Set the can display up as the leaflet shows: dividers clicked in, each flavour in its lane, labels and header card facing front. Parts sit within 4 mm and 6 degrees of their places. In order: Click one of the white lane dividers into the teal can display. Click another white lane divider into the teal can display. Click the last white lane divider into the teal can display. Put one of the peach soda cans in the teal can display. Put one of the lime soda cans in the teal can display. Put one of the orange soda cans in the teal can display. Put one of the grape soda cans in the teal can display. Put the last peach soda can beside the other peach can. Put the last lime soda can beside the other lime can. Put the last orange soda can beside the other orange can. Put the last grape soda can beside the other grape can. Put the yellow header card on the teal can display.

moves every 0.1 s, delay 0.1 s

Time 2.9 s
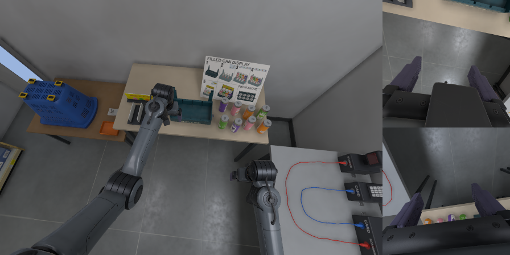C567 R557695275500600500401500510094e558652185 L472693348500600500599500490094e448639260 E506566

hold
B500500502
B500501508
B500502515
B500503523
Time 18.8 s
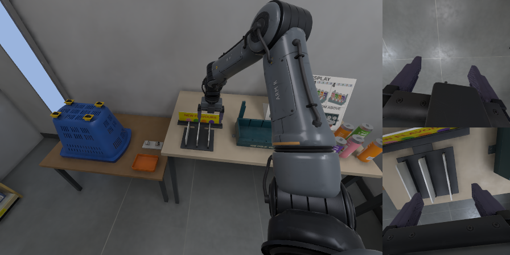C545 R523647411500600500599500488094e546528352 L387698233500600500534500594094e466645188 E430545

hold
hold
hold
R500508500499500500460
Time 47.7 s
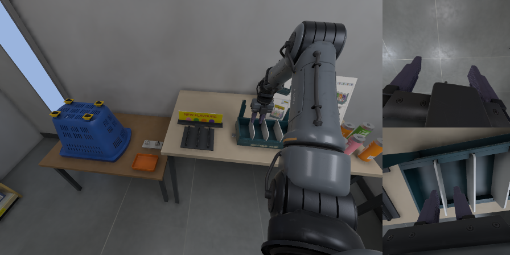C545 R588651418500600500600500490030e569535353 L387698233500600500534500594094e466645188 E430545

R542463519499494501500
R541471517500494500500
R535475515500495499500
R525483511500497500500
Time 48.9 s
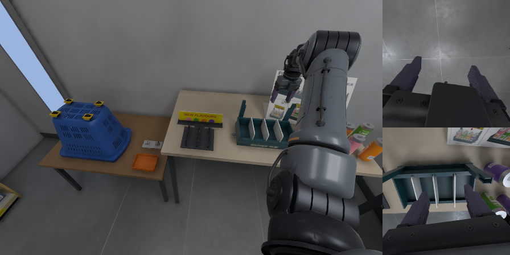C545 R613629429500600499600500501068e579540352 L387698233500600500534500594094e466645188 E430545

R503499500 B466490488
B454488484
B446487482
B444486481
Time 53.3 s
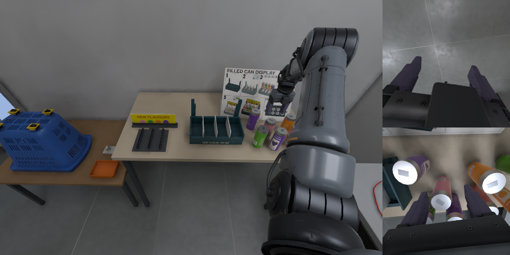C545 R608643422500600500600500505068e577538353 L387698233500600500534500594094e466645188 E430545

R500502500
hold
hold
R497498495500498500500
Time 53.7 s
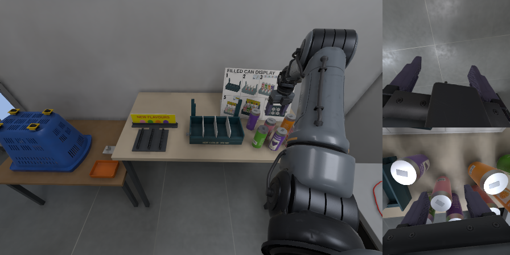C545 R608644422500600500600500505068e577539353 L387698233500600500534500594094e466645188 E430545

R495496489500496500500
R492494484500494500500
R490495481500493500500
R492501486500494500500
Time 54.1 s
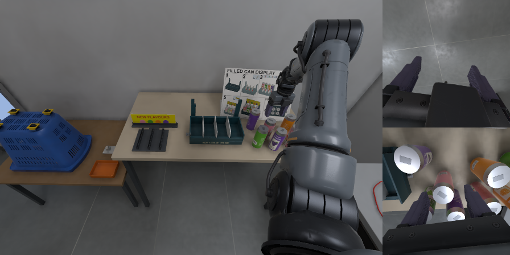C545 R605642417500600500599500512068e575534351 L387698233500600500534500594094e466645188 E430545

R496507494
R499506498
hold
hold
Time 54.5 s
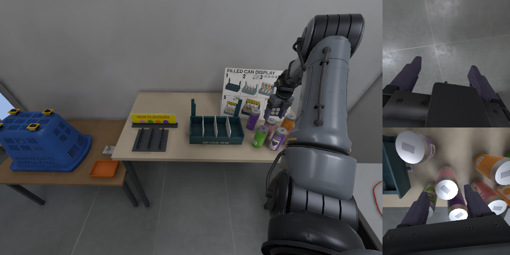C545 R604644414500600500599500516068e573532350 L387698233500600500534500594094e466645188 E430545

R501506500
R501513500500499500500
R500520500
R500524500
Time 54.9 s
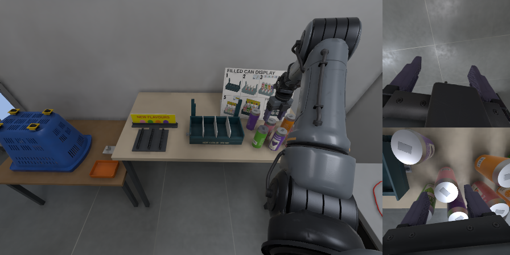C545 R604647414500600500599500516068e574533351 L387698233500600500534500594094e466645188 E430545

R500521500
R500514500
R500507500
hold
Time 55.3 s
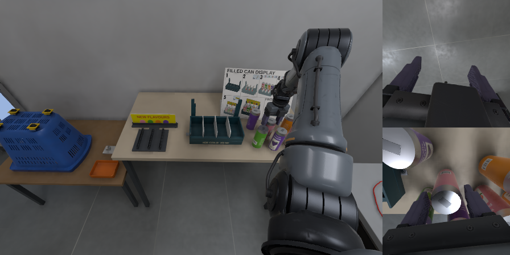C545 R604655414500600500599500516068e575539354 L387698233500600500534500594094e466645188 E430545

hold
R500499500500500500478
R500500500
hold
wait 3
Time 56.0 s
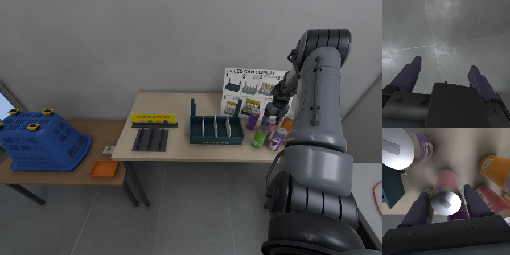C545 R604655414500600500599500516060e575539354 L387698233500600500534500594094e466645188 E430545

hold
hold
hold
R500500500500500500490
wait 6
R500492500
R501482500
R501468501
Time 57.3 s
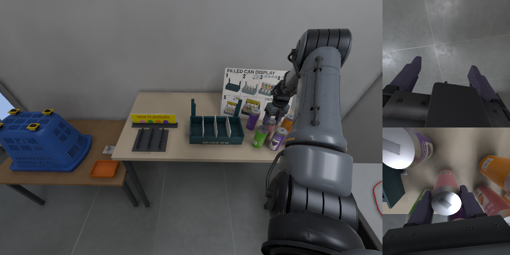C545 R604655414500600500599500516053e575539353 L387698233500600500534500594094e466645188 E430545

R500458501
R497451502
R493450501500502500500
R483454502500505500500
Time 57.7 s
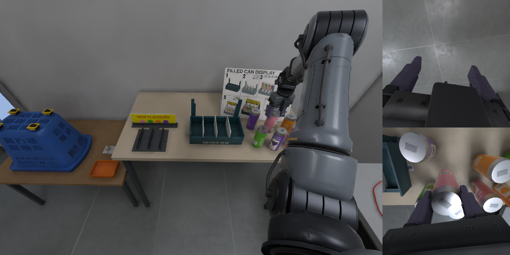C545 R604638414500600500599500516053e572528348 L387698233500600500534500594094e466645188 E430545

R472461504500507500500
R461473506499509500500
R453485507499511500500
R450495508500512500500
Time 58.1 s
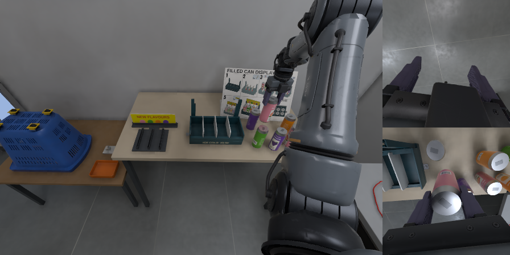C545 R592621415500600500600500506053e566519343 L387698233500600500534500594094e466645188 E430545

R450501507500512501500
R450503507500512501500
R450503508500512500500
R449503508500512500500e481503505
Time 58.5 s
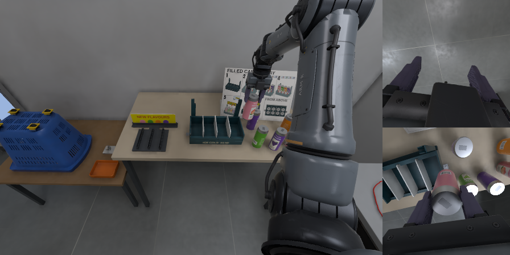C545 R570621418500600499599500488053e560517343 L387698233500600500534500594094e466645188 E430545

R449504508500512500500
R450503508501512500500
R450503507501512501500
R449503507500512501500
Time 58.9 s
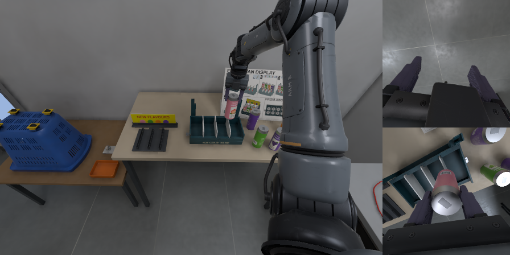C545 R548623422500600500595500469053e552519346 L387698233500600500534500594094e466645188 E430545

R449503507500512500500
R449503508500512500500
R450504507500512500500
R454505506500511500500
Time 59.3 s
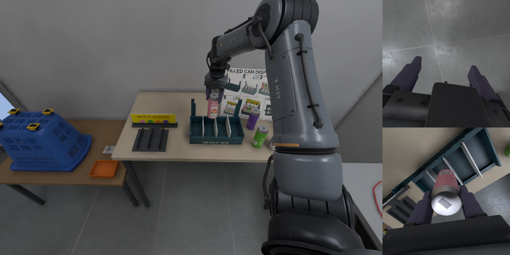C545 R525624425500600500588500452053e543524349 L387698233500600500534500594094e466645188 E430545

R460505506500510501500
R474508504500506501500
R489511502500503500500
R497508501
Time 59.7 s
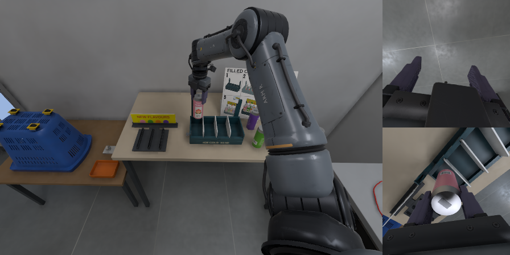C545 R508627427500600500580500440053e535531353 L387698233500600500534500594094e466645188 E430545

hold
hold
hold
R500507500
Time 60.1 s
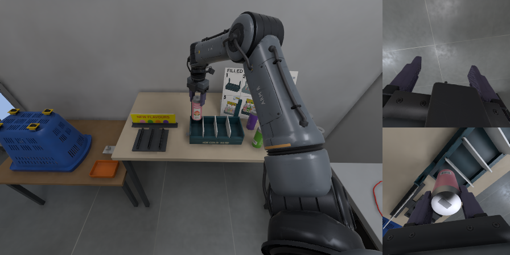C545 R508630427500600500580500439053e534532353 L387698233500600500534500594094e466645188 E430545

R500516500
R500524500
R500528501
R501528501
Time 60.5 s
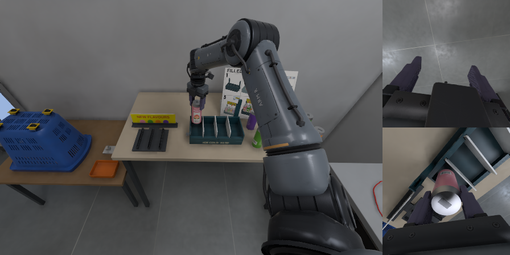C545 R508638427500600499580500440053e534536355 L387698233500600500534500594094e466645188 E430545

R500523500
R499515500
R500510501500500500510
R500505501500500500509
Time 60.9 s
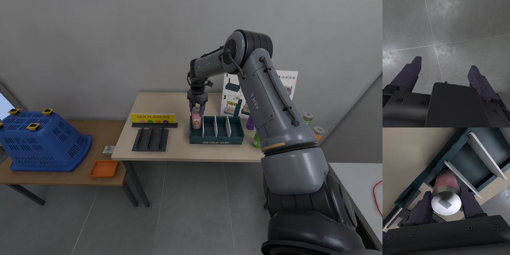C545 R507647427500600500580500440053e533542358 L387698233500600500534500594094e466645188 E430545

hold
hold
hold
hold
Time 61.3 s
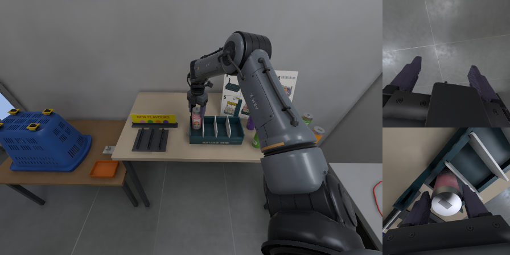C545 R508648428500600500580500440062e533542358 L387698233500600500534500594094e466645188 E430545

hold
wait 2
R500493500
R500484500
R502471499500499500500
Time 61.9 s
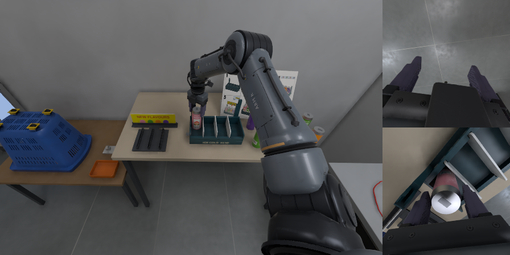C545 R508646428500600500580500439062e533542358 L387698233500600500534500594094e466645188 E430545

R508465497500497500507
R526474492500491500500e513472487
R545490486500485500500
R554500482500481500500
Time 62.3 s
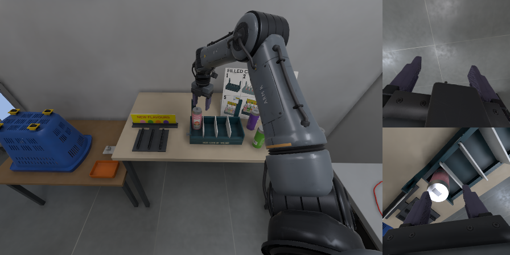C545 R516634425500600500585500448062e537532353 L387698233500600500534500594094e466645188 E430545

R555503481500480500500
R555504482500481499500
R554505482500481499500
R554505482499480500500
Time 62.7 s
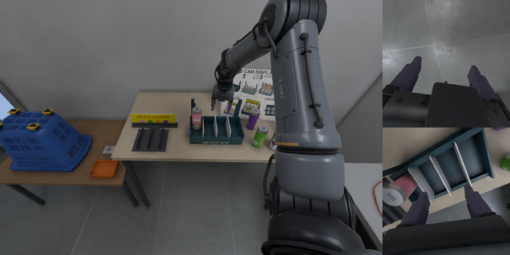C545 R540636417500600500597500475069e548523349 L387698233500600500534500594094e466645188 E430545

R555505482499480500500e512491493
R555504482500481500500
R554504482500481500500
R555505482500481500500
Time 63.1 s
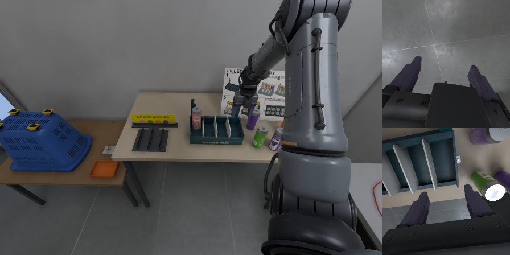C545 R564638409500600500600500504069e554519345 L387698233500600500534500594094e466645188 E430545

R554505483500481500500
R547505485500483499500
R538507487500486499500
R523510492500492500500
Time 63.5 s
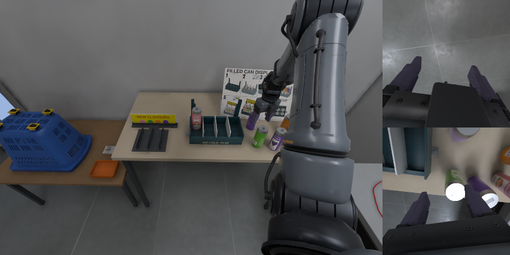C545 R586640402500600500595500531069e560519345 L387698233500600500534500594094e466645188 E430545

R510511497500497500500
R503508499
hold
hold
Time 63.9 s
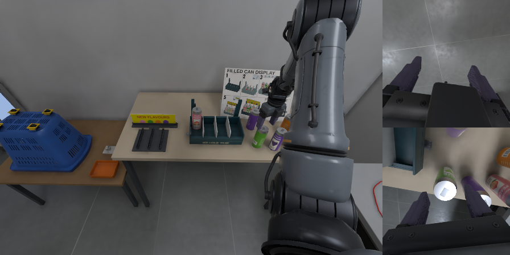C545 R590644400500600500593500536069e562522346 L387698233500600500534500594094e466645188 E430545

hold
R499505500500499500500
R498512499500498500500
R499520498
R499524499500499500500e500516511
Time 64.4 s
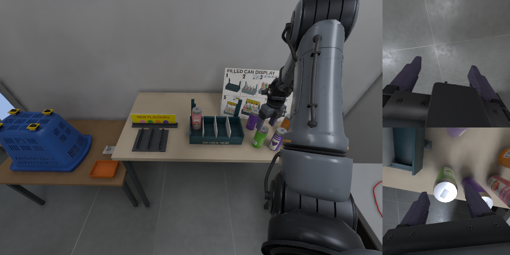C545 R590646400500600500593500537069e562523347 L387698233500600500534500594094e466645188 E430545

R499520500
R500513500
R500507500
hold
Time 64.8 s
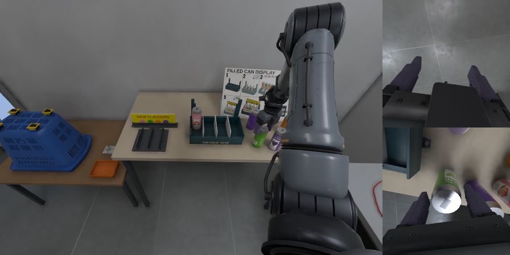C545 R590655400500600500592500538069e563528351 L387698233500600500534500594094e466645188 E430545

hold
R500500500500500500478
hold
hold
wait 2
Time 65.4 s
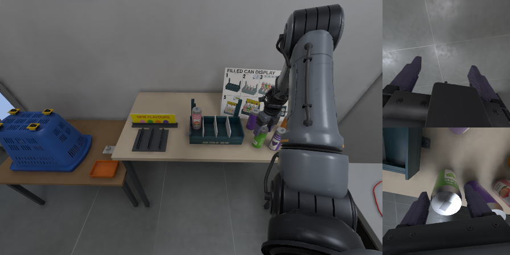C545 R589655399500600500592500538069e563529351 L387698233500600500534500594094e466645188 E430545

hold
hold
hold
hold
R500500500500500500490
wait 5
R500491501
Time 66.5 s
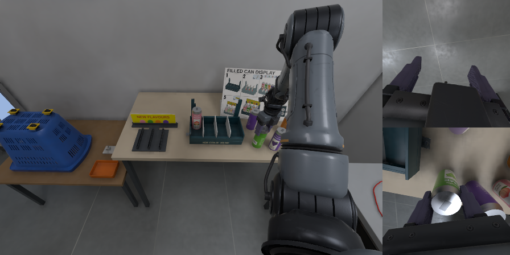C545 R590655399500600500593500538052e563529351 L387698233500600500534500594094e466645188 E430545

R499481501500501500500
R496467503500505500500
R491457504500512500500
R482455508500522500500
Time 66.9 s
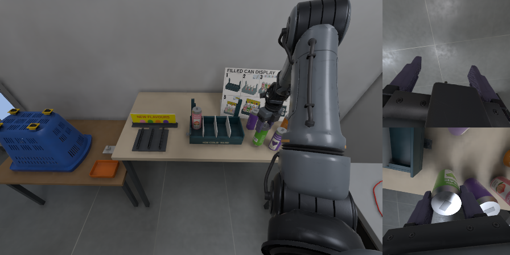C545 R589648400500600500594500535052e562524348 L387698233500600500534500594094e466645188 E430545

R474462511500532500500
R469474514500537500500
R468484514500539500500
R468491514500540500500
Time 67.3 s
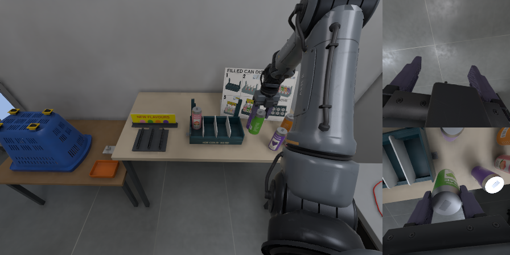C545 R579632404500600500600500492052e561515340 L387698233500600500534500594094e466645188 E430545

R468494514500540500500
R468494514500540501500
R468493514500539501500e499505506
R468494514500540500500
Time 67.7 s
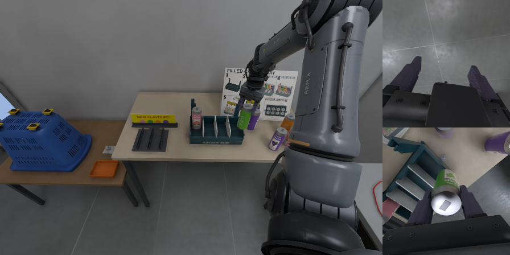C545 R564629410500600500577500436052e563516341 L387698233500600500534500594094e466645188 E430545

R468494514500540500500
R467494514500540500500
R468494514500540500500
R468494514500540500500
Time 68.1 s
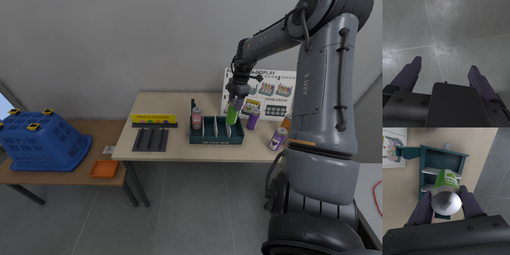C545 R550626416500600500527500404052e561520345 L387698233500600500534500594094e466645188 E430545

R468494514500540500500
R468494514500540500500
R468495514500539500500
R470501513500537500500
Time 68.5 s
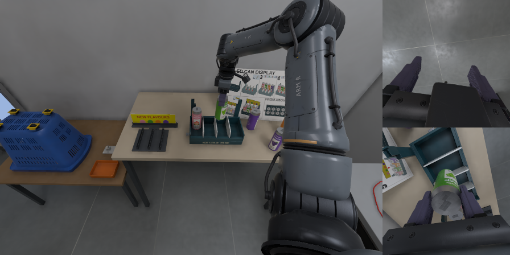C545 R536624422500600500466500406052e558526350 L387698233500600500534500594094e466645188 E430545

R474508511501532500500e483517512
R484513507501520500500e489513508
R493514503500508501500
R499509501500502501500
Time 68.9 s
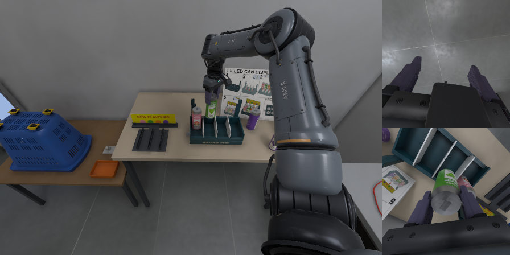C545 R525627427500600500428500430052e551533355 L387698233500600500534500594094e466645188 E430545

hold
hold
hold
R500507500
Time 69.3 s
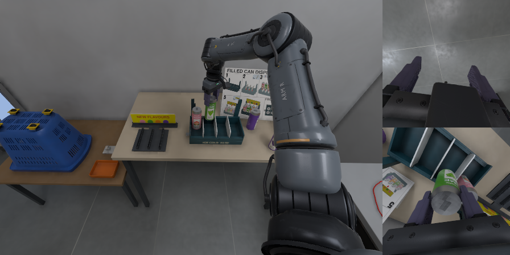C545 R525629427500600500427500432052e551534356 L387698233500600500534500594094e466645188 E430545

R500516500500501500500
R500525500
R500529500500501500500
R500528500
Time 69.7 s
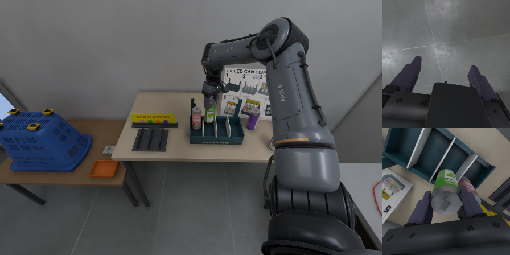C545 R525636427500600500426500433052e552538358 L387698233500600500534500594094e466645188 E430545

R500522500
R500515501
R500510501500500500510
R500505500500500500509
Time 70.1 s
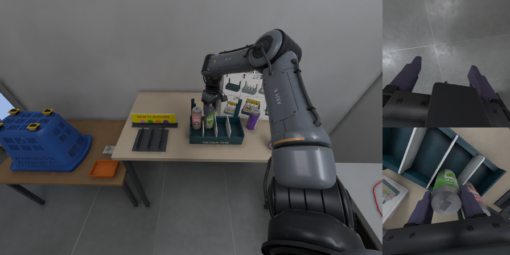C545 R525647427500600500426500433052e552544360 L387698233500600500534500594094e466645188 E430545

R500501500
hold
hold
hold
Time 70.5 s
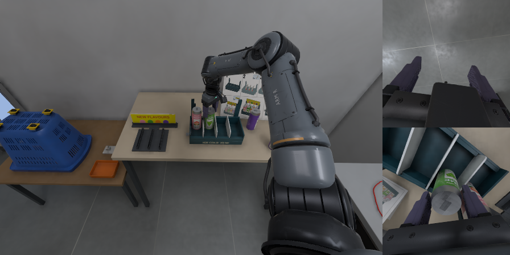C545 R525648427500600500426500433062e552545360 L387698233500600500534500594094e466645188 E430545

hold
hold
R500492500
R501481500
R505467500500497500500
